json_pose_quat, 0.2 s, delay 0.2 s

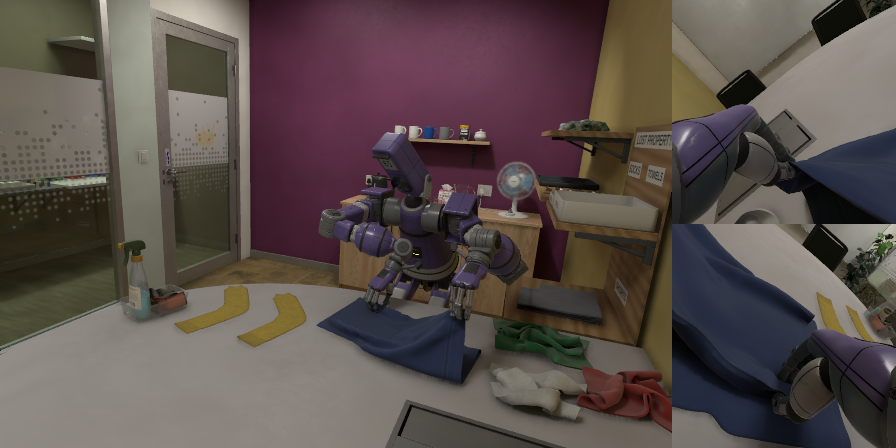R 476 40 18, 0 0 -100, 92 -38 0, 20, tips 16 35 121, 21 67 124, 4 72 124, -13 70 122. L 695 347 168, 21 -2 -98, -98 5 -21, 0, tips 15 -40 125, 22 -52 126, 6 -50 126, -13 -47 122. Base. Camera 1703 565 617, -84 -49 -22, -52 86 4
{"right": {"position": [0.476, 0.040, 0.018], "rotation": [0.001, 0.832, 0.555, -0.001], "gripper": 0.020, "thumb": [0.016, 0.035, 0.121], "index": [0.021, 0.067, 0.124], "middle": [0.004, 0.072, 0.124], "ring": [-0.013, 0.070, 0.122]}, "left": {"position": [0.695, 0.347, 0.168], "rotation": [0.071, -0.686, 0.720, -0.079], "gripper": 0.000, "thumb": [0.015, -0.040, 0.125], "index": [0.022, -0.052, 0.126], "middle": [0.006, -0.050, 0.126], "ring": [-0.013, -0.047, 0.122]}, "base": [0.000, 0.000, 0.000]}

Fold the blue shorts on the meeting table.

{"right": {"position": [0.475, 0.039, 0.018], "rotation": [0.000, 0.832, 0.555, -0.001], "gripper": 0.004, "thumb": [0.016, 0.042, 0.120], "index": [0.021, 0.059, 0.123], "middle": [0.004, 0.064, 0.123], "ring": [-0.013, 0.064, 0.122]}, "left": {"thumb": [0.021, -0.081, 0.100], "index": [0.019, -0.026, 0.113], "middle": [0.005, -0.037, 0.118]}, "base": [0.000, 0.000, -0.001]}
